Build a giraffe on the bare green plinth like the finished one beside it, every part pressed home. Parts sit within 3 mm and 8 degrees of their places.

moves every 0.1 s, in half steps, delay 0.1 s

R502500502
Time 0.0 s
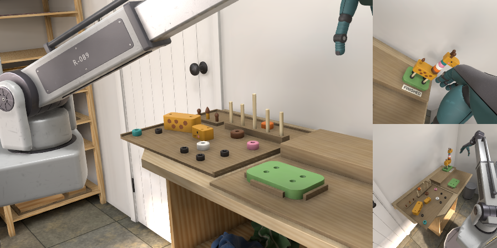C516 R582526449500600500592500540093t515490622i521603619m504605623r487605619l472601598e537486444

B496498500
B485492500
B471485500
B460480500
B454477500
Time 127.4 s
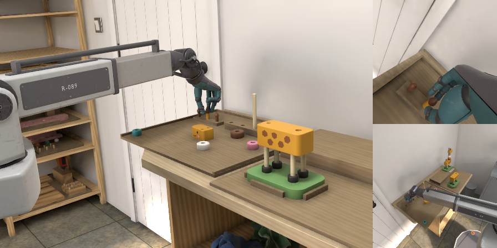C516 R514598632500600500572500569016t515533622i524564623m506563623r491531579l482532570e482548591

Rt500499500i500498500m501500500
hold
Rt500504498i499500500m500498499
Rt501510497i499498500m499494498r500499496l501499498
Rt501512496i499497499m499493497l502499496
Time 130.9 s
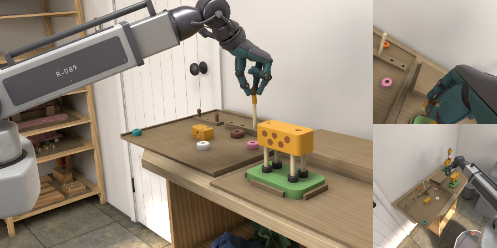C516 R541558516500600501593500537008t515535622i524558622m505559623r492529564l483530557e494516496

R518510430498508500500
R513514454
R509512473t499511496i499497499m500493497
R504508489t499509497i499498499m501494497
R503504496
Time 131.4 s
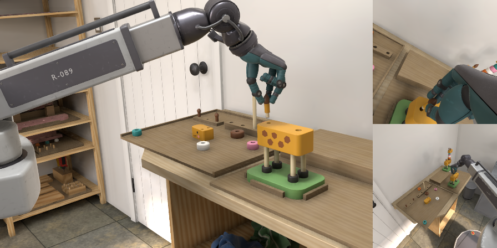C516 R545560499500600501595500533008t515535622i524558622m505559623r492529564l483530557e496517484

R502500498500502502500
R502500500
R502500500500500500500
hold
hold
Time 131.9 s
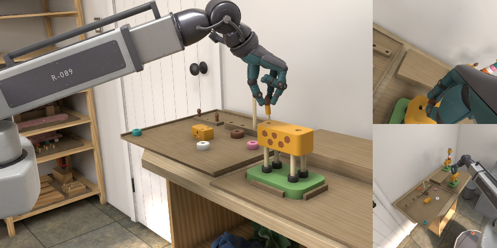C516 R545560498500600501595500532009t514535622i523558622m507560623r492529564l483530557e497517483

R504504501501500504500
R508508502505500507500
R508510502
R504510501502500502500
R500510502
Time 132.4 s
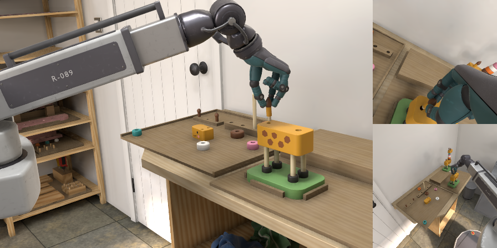C516 R546562499496600503595503532009t514535622i523558622m507560623r492529564l483530557e499518483

R500510500
R502510500
R502510500
R502510500
R502510500
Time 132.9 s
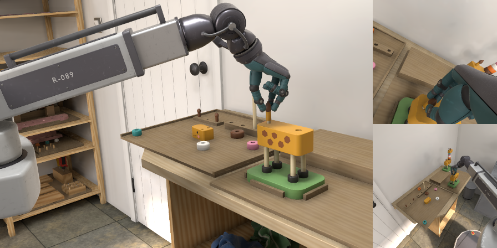C516 R546565499496600503595503532009t514535622i523558622m507560623r492529564l483530557e499520483

hold
Rt501510497i500499500m499493497
hold
hold
hold
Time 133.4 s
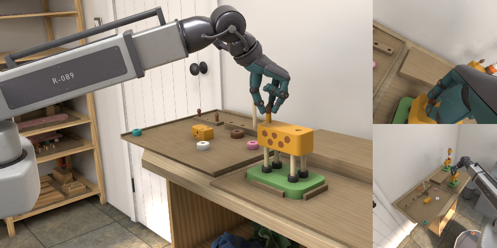C516 R546566499496600503595503532009t515535622i524558622m506560623r492529564l483530557e499521483

hold
R502502502
hold
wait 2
R502502500t500505499i500499500m500496499r500500499
R502504500t499500500i500499500m501500500r501500500l501500500
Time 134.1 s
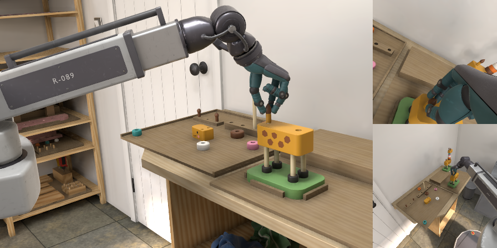C516 R546566499496600503595503532009t515535622i524558622m506560623r492529564l483530557e499521483

Rt500499500i500501500m500501500r499500500l499500500
Rr499500500l499500500
Rt500499500i500502501m499501500l500500501
Rm500501500l501500500
Rt500495500i500505501m500505500l501500501
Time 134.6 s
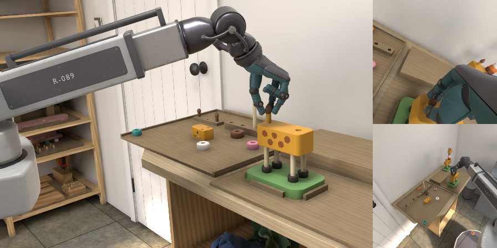C516 R546566499496600503595503532012t515533622i524559622m506562623r492529565l482530557e499521483

R500494500t500494500i500508501m500507500r500500505l501499505
R500478500m500505499r500499506l500501509
R502464500i500504500m500502500r499502509l500501507
R502460500r499502506l499503506
R502466500t501500499r499502505l500501506
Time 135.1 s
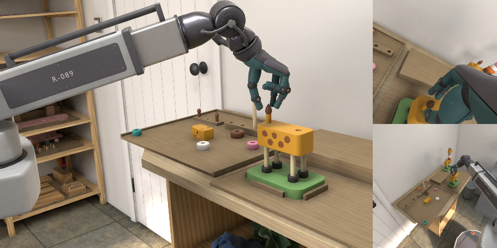C516 R546562499496600503595503532025t514527622i524567623m506568623r492529572l483531563e499518483

R502482500r500501503l500501506
Rr500501503
hold
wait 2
Rt499495502i499507501m500495497
Rt500482503i497520500m499483489
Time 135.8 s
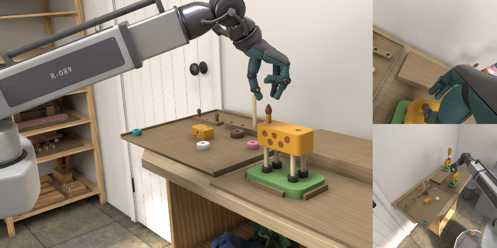C516 R546557499496600503595503532025t515527622i524568623m506568623r491532579l482532570e499514483

Rt500470502i494529497m499474476
Rt500469499i494528495m500478473
Rt500478497i494518495m501485476
Ri497508497m501493486
Rt500496499
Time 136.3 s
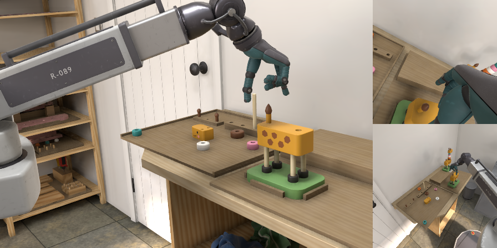C516 R546557499496600503595503532061t515494623i517601620m505540595r491532579l482532570e499514483

Rm500499497
R501500504t500503500i500498501m500500498
R503500517t500507500i499495502
R505500536500498500500t500510500i499492503
R507500558500496500500t500511500i499491503
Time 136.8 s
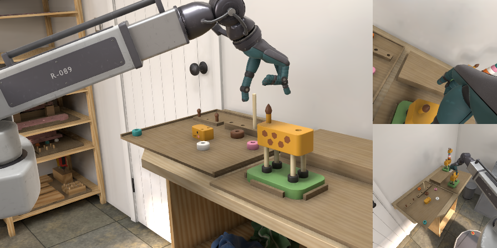C516 R546557501496600503595503532061t515493622i516601619m506536587r491532579l482532570e499514484

R506500581498496498500t500510497i500491501
R508502604498494498500t500511489i500490493
R508506620500492498500t500510487i500489488
R509510628500492498500t501509488i501489484
R509514628500494498500t501509492i502490489
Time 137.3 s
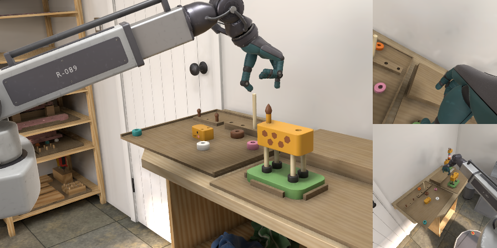C516 R547558524497600502593502537035t515511613i515585616m506537587r491532579l482532570e502514503

R508518630500492498500t501509495i502490495
R510522631500492498500t501510497i501490499
R509526628500492498500t501510498i500495500
R510526624500492498500t501504499i501494500
R508528612500494498500i501496499
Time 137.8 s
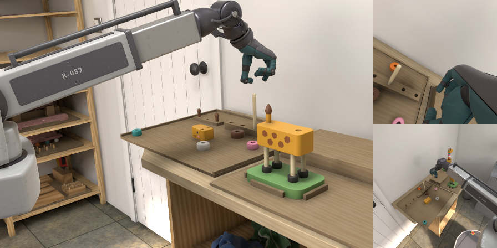C516 R550563559499600500590501543014t517525605i517571606m506536587r491532579l482532570e505518532

R507528597500494498500t500500499
R505526575t500502500
R505524554t500499500
R504516531502498498500t500503499i500494498m500499498r500499497l500500499
R503510515t500501500i499499500m501500500r500500499l500500501
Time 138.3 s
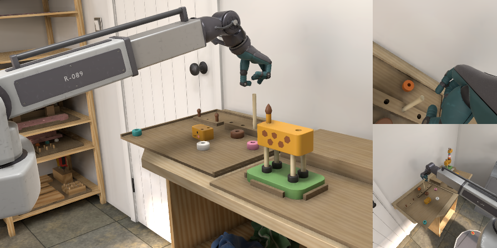C516 R551570583500600499588501547010t517527604i518567605m506536587r491532579l482532570e508524553

Rt500503499i500498499m500499500l500500501
R502500500t500501501i499503501m500500501
Ri500502501
hold
hold
hold
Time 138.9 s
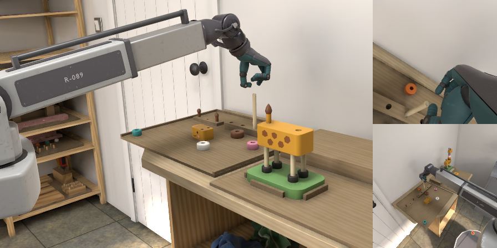C516 R551571585500600500588500548007t517529604i518566605m506536586r491532578l482532570e508525555

R503500496
hold
R501500496
hold
hold
R502510500
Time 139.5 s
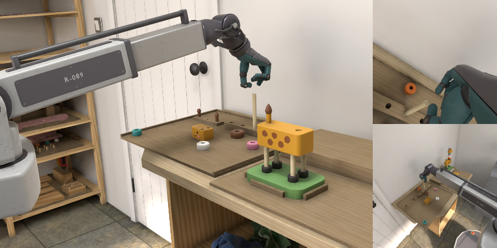C516 R551571585500600500588500548007t517529604i518566605m506536586r491532578l482532570e508525554

R500522500
R500528500
R500530500500498502500
R500530500
R502524498500500500500
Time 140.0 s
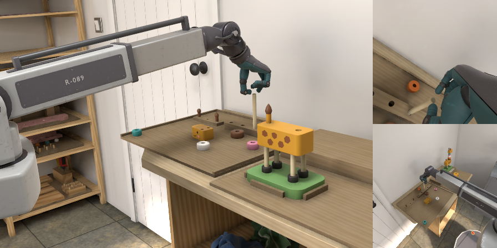C516 R551578585499600500588500548007t517529604i518566605m506536586r491532578l482532570e508530555

R502516498
R500510498
R500506498
hold
hold
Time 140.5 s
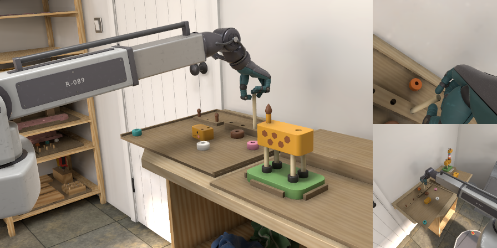C516 R551581585500600500588500548007t517529604i518566605m506536586r491532578l482532570e508533554

hold
Rt500504499i500496499
Rt500505500i500495499
hold
Ri500495499
Ri500495499
Rt500501499i500495499
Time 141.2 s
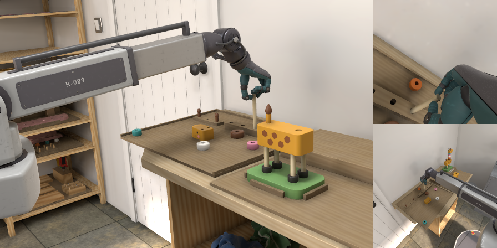C516 R551581585500600500588500548000t517534604i518561604m506536586r491532578l482532570e508534554

Ri500499500
Ri500499499m500500499r500499499l501500500
Rt501504498i501497498m500498496r500499496l501500497
Rt501503498i501496497l502499496
Rt501504498i501495497m500498496r500499496
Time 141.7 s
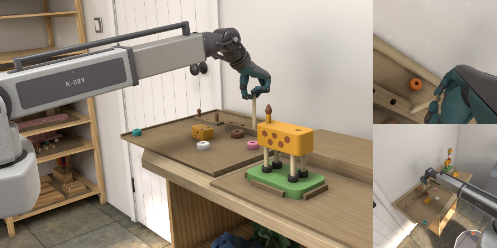C516 R551581585500600500588500548000t517535604i519559604m506535585r491531578l482532569e508534554

Rm500498496r500499496l502500496
Ri501495498m500498496r500499496l501499496
Rm500499496r500499496l501499496
Rm500499496r500499496l501499496
R502494500t500503498m500499496r500499496l501500497
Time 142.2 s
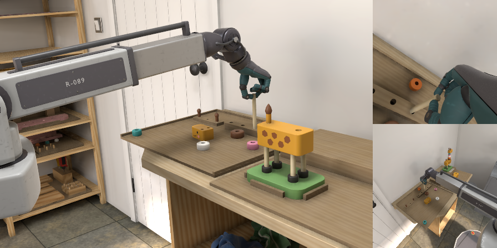C516 R551581585500600500588500548000t518536604i519558604m506532579r492530572l483530563e508534554

R502484500m500499496r500499496
R501468496m500499496r500499496l500501498
R502450490
R504438470500502500500m500500497r500500496l500501498
R506436440500506500500
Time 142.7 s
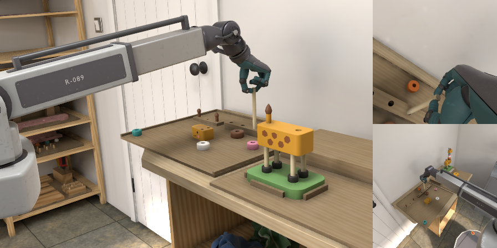C516 R551575585500600500588500548000t518536604i519558604m507531573r492528567l483530558e508528554

R510438412500510500500
R511442394500510500500m500501498r500500497
R511448386500510500500
R510452382500512502500
R510454382498512502500
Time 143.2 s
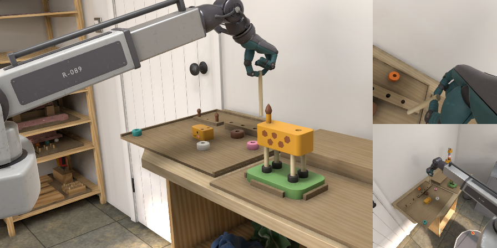C516 R553559562500600501591499541000t518536604i519558604m507532570r492528565l483531556e508515535

R512456382498510500500
R512456380498512500500
R512460380500512500500
R512462378500512500500
R512466378498512502500
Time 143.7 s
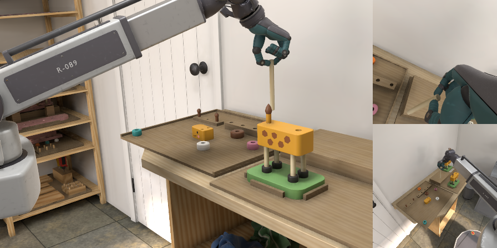C516 R555547530500600501595500531000t518536604i519558604m507532570r492528564l483531556e508505510

R512468378498512502500
R512474378498512500500
R512482382498512500500
R510496392500510500500
R508508410500508500500
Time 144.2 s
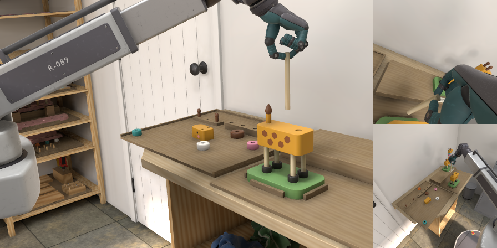C516 R558539497500600500598500520000t518536604i519558604m507532570r492528564l483531556e509498485

R508520432498506500500
R505522454498506502500
R505516475
R502508488
hold
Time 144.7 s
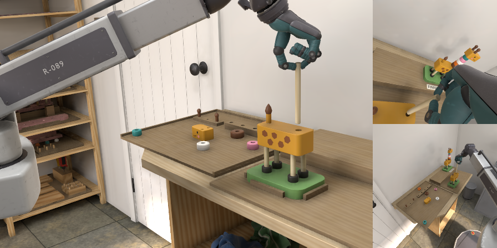C516 R559543480499600500599500515000t518536604i519558604m507532570r492528564l483531556e510501472

R502502500
hold
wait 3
R501500504
hold
Ri501494496
